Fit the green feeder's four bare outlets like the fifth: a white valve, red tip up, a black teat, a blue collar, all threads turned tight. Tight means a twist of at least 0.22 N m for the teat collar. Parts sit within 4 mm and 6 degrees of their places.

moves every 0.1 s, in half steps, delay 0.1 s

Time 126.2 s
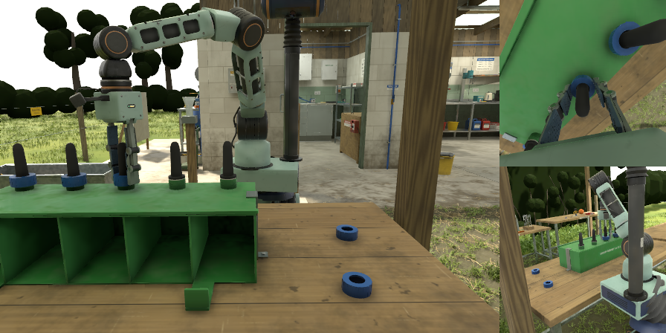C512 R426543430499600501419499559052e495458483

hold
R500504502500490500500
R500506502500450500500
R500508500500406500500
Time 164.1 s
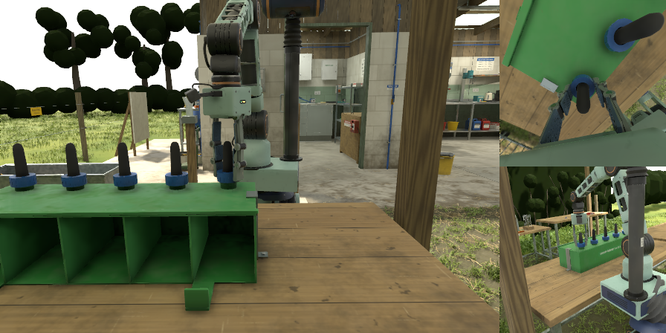C512 R486543430499600501431499572049e496442511

R500504500500620500500
R500504500500620500500
R500504500500620500500
R500504500500618500500
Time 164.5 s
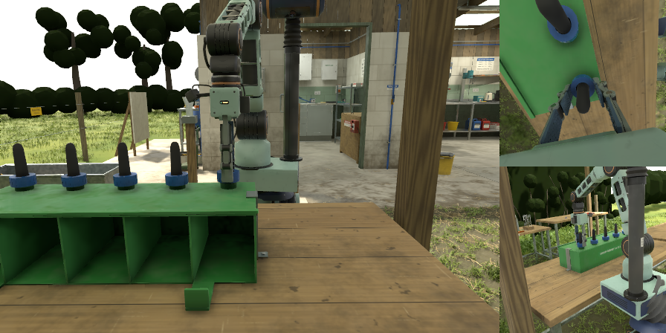C512 R486543430499600501513499599049e498442511

R500504500500618500500
R500504500500620500500
R500504500500620500500
R500504500500618500500
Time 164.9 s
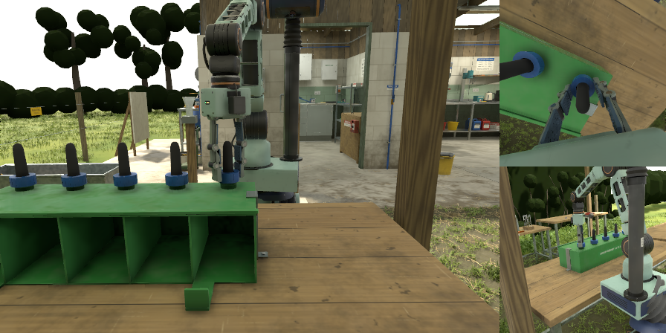C512 R485543430500600501585500553049e500442511

R500504500500620500500
R500504500500620500500
R500504500500620500500
R500504502500618500500e518500497
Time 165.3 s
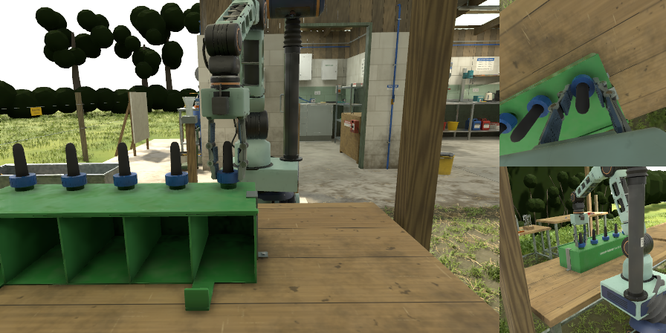C512 R485543430500600500595500468049e501442510

R500504502500620500500
R500504500500620500500
R500504500500620500500
R500504500500620500500
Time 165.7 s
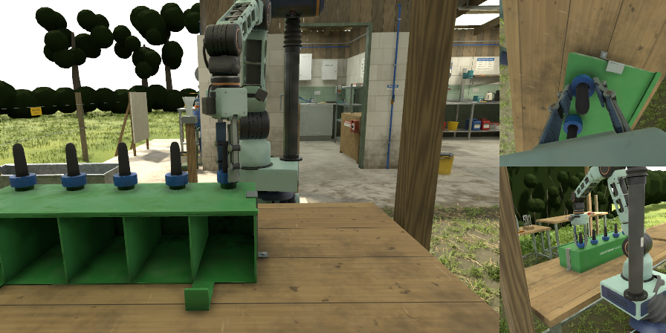C512 R485543430500600500536500407049e504442510

R500504500500618500500
R500504500500620500500
R500504500500620500500
R500504500500620500500
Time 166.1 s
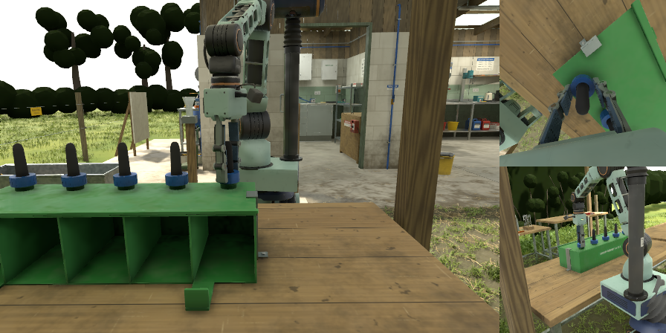C512 R485543430499600500450500413049e507442510

R500504500500620498500
R500504500500620498500
R500504500502610500500
R500504500502572500500
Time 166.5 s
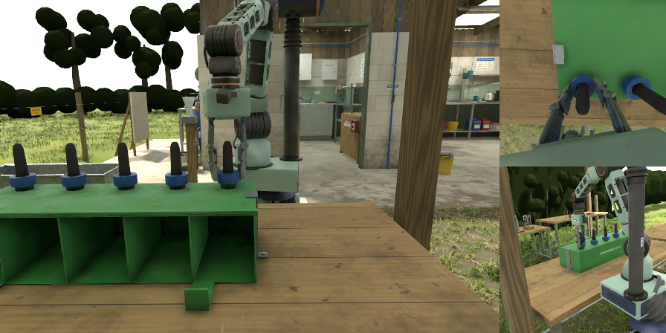C512 R486543430499600500402499483049e509443509

hold
hold
hold
R500504500500500500512
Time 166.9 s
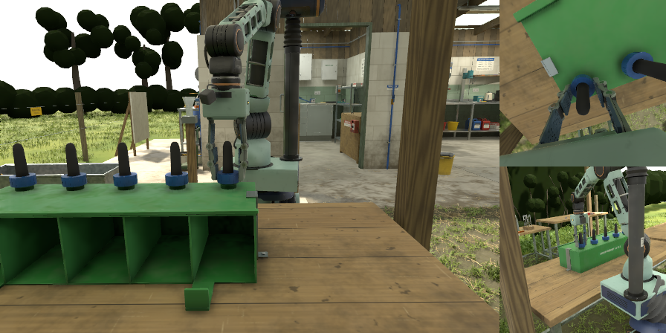C512 R486543430499600500401499514049e511443509

hold
hold
hold
R500500500500474500500
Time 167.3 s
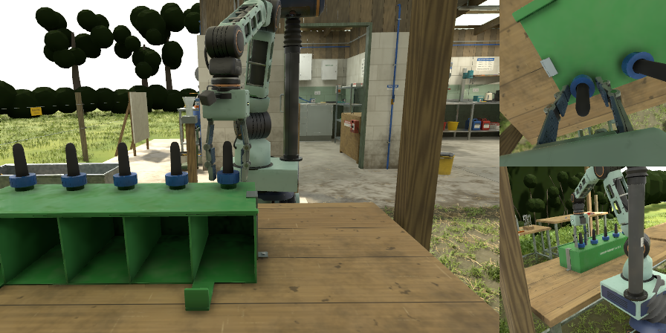C512 R485544430499600500401499514061e511443509

R500500500500428500500
R500498500500396500500
R500498500500386500500
R500500500500384500500
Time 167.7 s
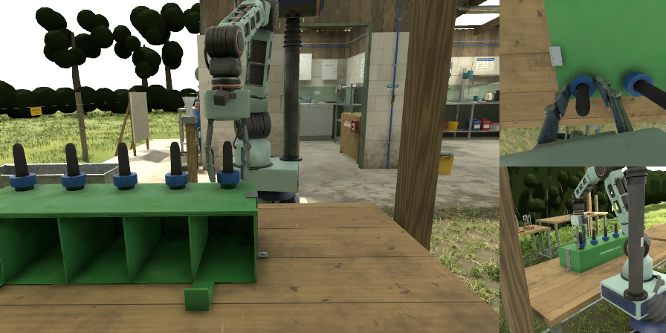C512 R486544430499600500405499469061e509443509

R500500500500384500500
R500500500500384500500
R500500500500382500500
R500500500500382500500
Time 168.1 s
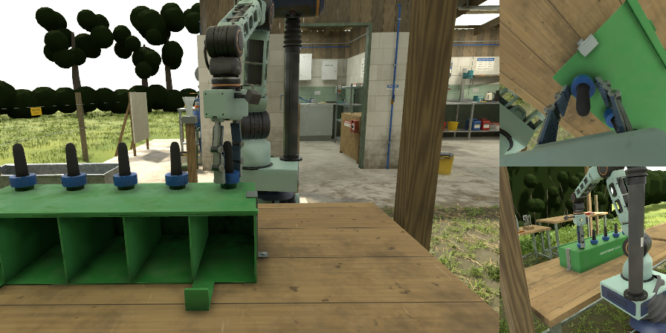C512 R486544430499600500462500407061e506442510

R500500500500384500500
R500500500500382500500
R500500500500384500500
R500498500500382500500
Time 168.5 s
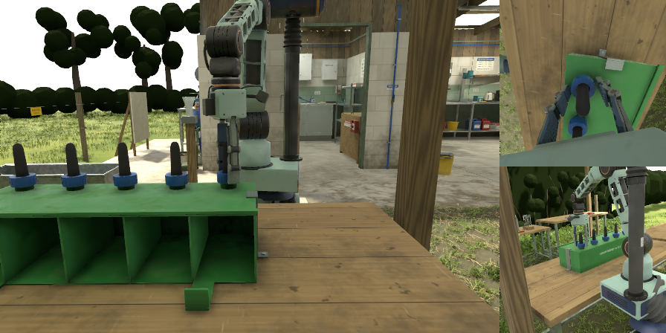C512 R486544430499600500537500407061e503442510

R500498500500384500500
R500500500500384500500
R500502500500382500500
R500500500500382500500
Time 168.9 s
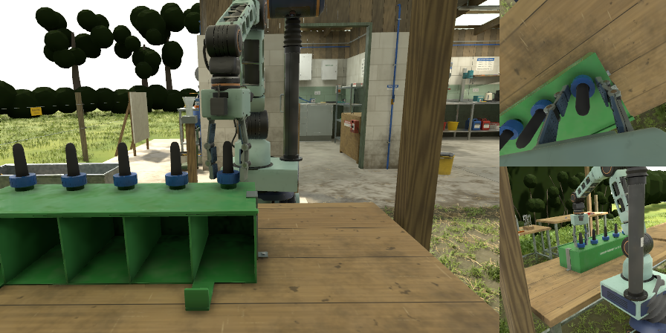C512 R486543430500600500598500479061e501442511

R500500500500382500500
R500500500500384502500
R500500500500384502500
R502500500500384500500
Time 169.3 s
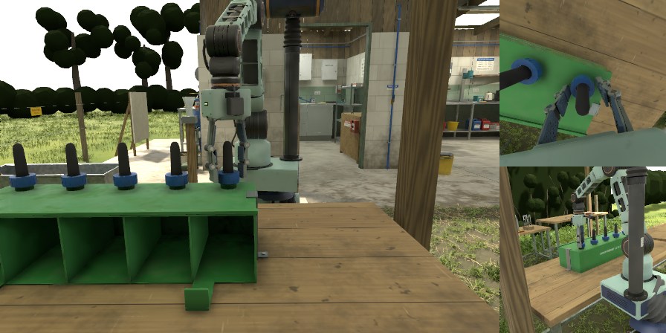C512 R485544430499600500579500562061e499442511

R500500500500384500500
R500500500500382500500
R500500500500384500500
R500500500500410500479e502502500
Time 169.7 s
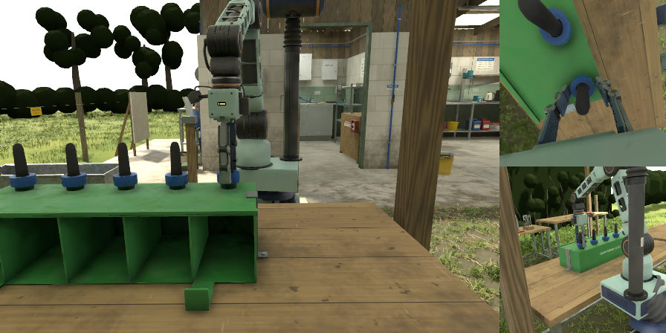C512 R486544430499600500503500600061e497442511

R500500500500456500500
hold
hold
hold
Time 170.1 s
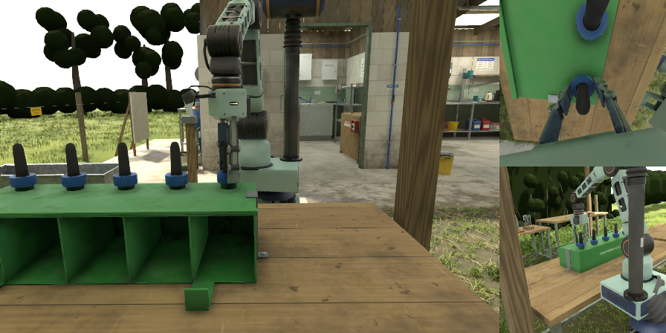C512 R486543430500600500463499593049e497442511

hold
R498500500500526500500
R498502500500572500500
R498502500500606500500
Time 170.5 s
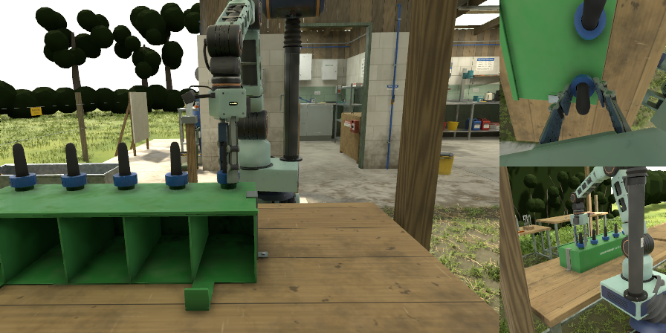C512 R486543430500600500469499595049e497442511

R498502500500616500500
R498502500500618500500
R498502500500616500500
R498502502500616500500
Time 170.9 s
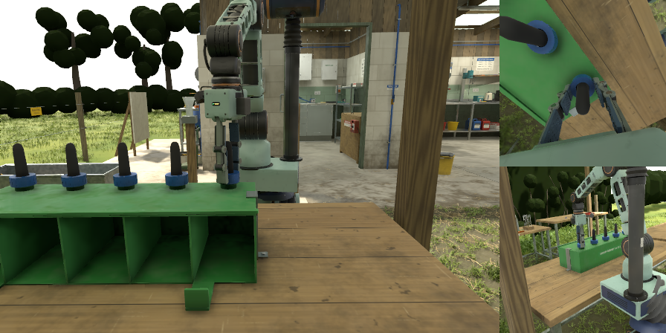C512 R486544430499600500549500587049e499442511

R498502502500616500500
R498502502500616500500
R500502502500616500500
R500502502500618500500
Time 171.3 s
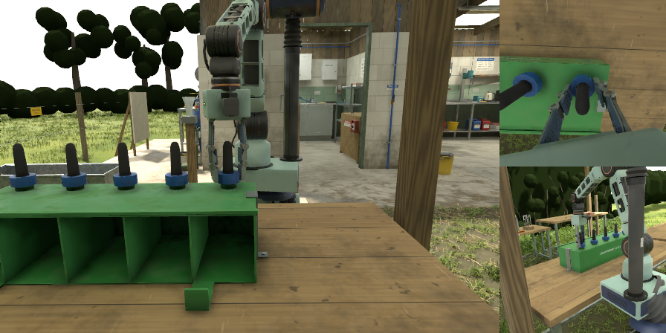C512 R486544429499600500596500529049e501442511

R500502502500618500500
R500502502500618500500
R500502502500616500500
R500502502500616498500
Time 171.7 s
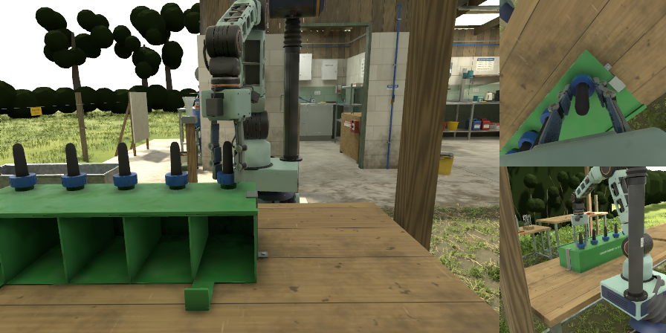C512 R485544429499600500577501436049e502442510

R502502502500616498500
R502502502500618498500
R502502502500620498500e518502497
R502502500500616500500
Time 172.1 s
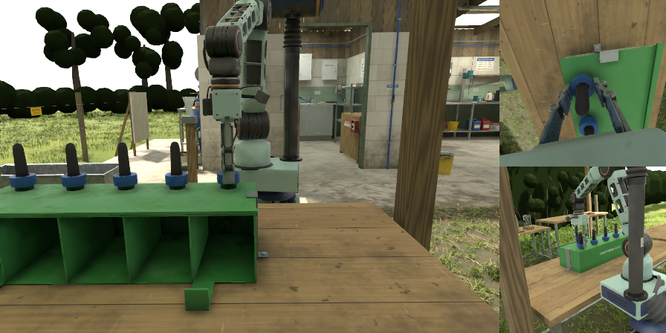C512 R485544430499600500501500400049e504443510

R502500500500616500500
R502500500500616500500
R502498500500616500500
R502496500500618500500
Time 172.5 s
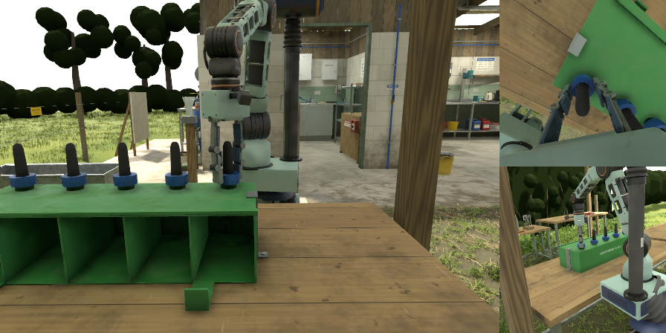C512 R485544430499600500424500435049e508443509

R502496498500618500500
R500494498500592500500
R500494498500544500500
hold
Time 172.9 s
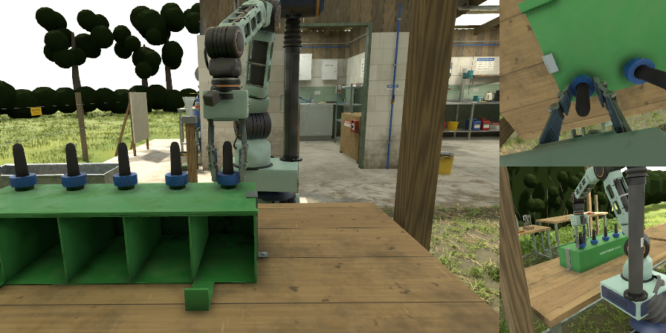C512 R486544430499600501400499509049e511444509

hold
R500494498500500500512
hold
hold
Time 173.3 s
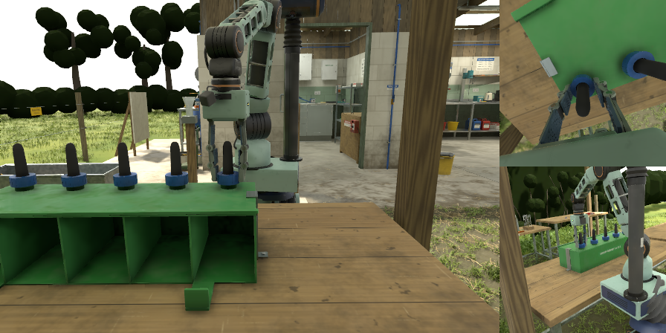C512 R486544430499600501401499515049e511444508

hold
R500502502500490500500
R500504502500450500500
R500508500500406500500
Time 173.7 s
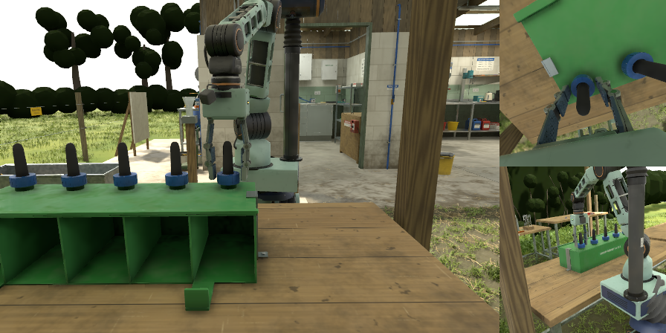C512 R486543430499600501401499512061e511444509

R500506500500382500500
R500502500500378500500
R500500500500380500500
R500500500500380500500
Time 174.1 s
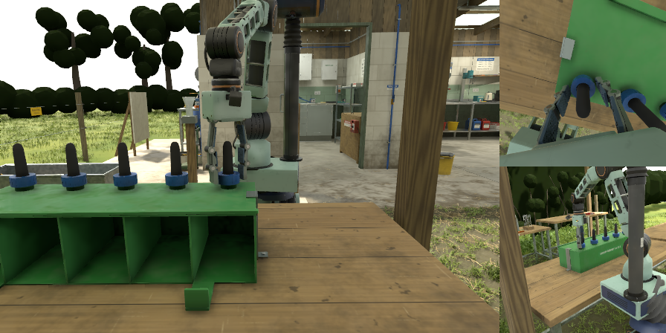C512 R486544430499600501421500438061e508443509

R500500500500380498500
R500500500500380498500
R500500500500380500500
R500498500500380500500
